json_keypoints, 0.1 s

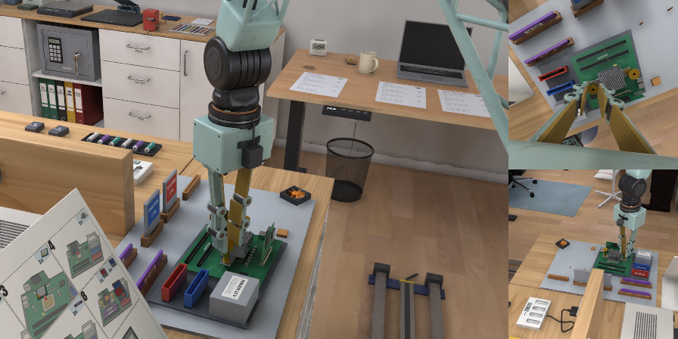R 507 -453 100, 0 0 -100, -55 -84 0, 24. Base. Camera 290 388 682, 18 -87 -45, -97 -24 7
{"arm": {"points": [507.4, -453.0, 219.6, 518.8, -434.4, 99.6, 494.9, -471.0, 99.6]}, "base": [0.0, 0.0, 0.000]}

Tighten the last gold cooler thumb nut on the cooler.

{"arm": {"points": [506.5, -452.8, 219.7, 512.1, -444.5, 99.7, 501.2, -461.3, 99.7]}}
